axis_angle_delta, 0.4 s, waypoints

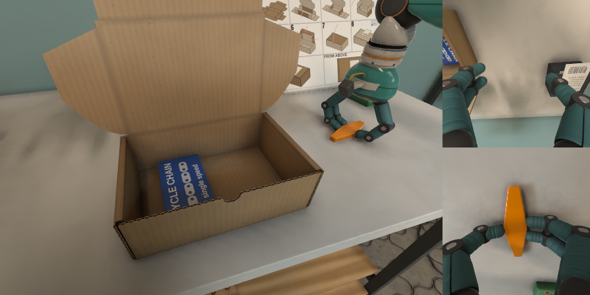R 530 -337 781, 0 -1 -100, 90 43 0, 28, tips 0 -24 129, 12 20 130, -12 20 130. L 399 242 965, 13 1 -99, 0 100 1, 92, tips 0 55 146, 12 -54 147, -12 -54 147. Base. Head -8 39. Camera 193 -12 1046, 77 -11 -63, -14 -99 0

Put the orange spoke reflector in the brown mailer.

right position: 0.0 0.0 1.0; gripper: 1.3; thumb: 0.0 0.3 -0.1; index: 0.0 -0.3 -0.1; middle: 0.0 -0.3 -0.1
left position: 0.0 0.0 0.0; gripper: 9.3; thumb: 0.0 0.0 0.0; index: 0.0 0.0 0.0; middle: 0.0 0.0 0.0
